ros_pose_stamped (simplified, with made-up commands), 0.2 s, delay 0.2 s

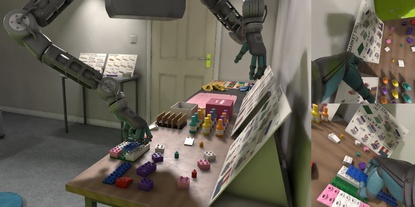R 303 -131 43, 2 0 -100, 72 70 1, 15, tips 17 26 107, 18 68 107, 6 44 63, -10 42 56. L 302 305 307, -46 0 -89, -89 0 46, 96, tips 15 12 123, 21 -106 124, 4 -106 125, -13 -107 122. Base. Camera 1121 -364 390, -91 34 -22, 34 94 2
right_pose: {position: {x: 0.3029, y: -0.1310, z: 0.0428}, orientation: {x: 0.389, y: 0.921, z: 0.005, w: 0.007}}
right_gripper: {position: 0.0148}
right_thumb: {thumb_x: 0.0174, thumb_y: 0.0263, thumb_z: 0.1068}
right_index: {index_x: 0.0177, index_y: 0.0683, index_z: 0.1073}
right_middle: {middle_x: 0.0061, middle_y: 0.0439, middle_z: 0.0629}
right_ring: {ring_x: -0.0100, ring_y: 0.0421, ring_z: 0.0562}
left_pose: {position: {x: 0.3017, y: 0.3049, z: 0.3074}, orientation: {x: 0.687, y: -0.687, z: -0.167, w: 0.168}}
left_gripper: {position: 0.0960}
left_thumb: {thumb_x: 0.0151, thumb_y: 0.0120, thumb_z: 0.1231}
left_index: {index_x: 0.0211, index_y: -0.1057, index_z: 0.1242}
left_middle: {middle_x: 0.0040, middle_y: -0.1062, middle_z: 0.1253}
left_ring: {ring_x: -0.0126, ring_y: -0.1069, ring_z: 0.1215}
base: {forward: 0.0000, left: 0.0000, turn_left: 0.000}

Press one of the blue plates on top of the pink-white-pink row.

right_pose: {position: {x: 0.2511, y: -0.1589, z: 0.0402}, orientation: {x: 0.376, y: 0.927, z: 0.001, w: 0.006}}
right_gripper: {position: 0.0000}
right_thumb: {thumb_x: 0.0184, thumb_y: 0.0432, thumb_z: 0.0987}
right_index: {index_x: 0.0198, index_y: 0.0515, index_z: 0.0994}
right_middle: {middle_x: 0.0061, middle_y: 0.0439, middle_z: 0.0628}
right_ring: {ring_x: -0.0100, ring_y: 0.0421, ring_z: 0.0561}
left_pose: {position: {x: 0.3018, y: 0.3051, z: 0.3074}, orientation: {x: 0.687, y: -0.687, z: -0.168, w: 0.168}}
base: {forward: -0.0001, left: 0.0000, turn_left: 0.000}
